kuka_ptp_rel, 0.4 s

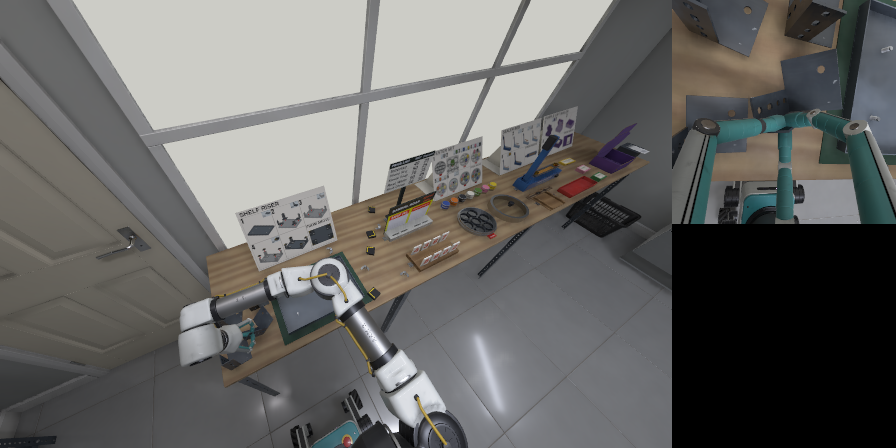R joints 111 -3 -98 83 -94 95 14, 527 138 75, 27 -23 -93, -36 -93 12, 0, tips 0 -3 198, 4 2 199, -6 5 199. Torso joints 239. Base. Camera 175 -33 956, 59 -29 -75, -44 -90 0

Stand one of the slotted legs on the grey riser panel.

PTP_REL {A1 -5.56, A2 18.22, A3 7.18, A4 10.14, A5 2.83, A6 -12.10, A7 -4.47}
GRIP(61.9)
SET_base({forward 0.0, left -0.4, turn_left 0.03})
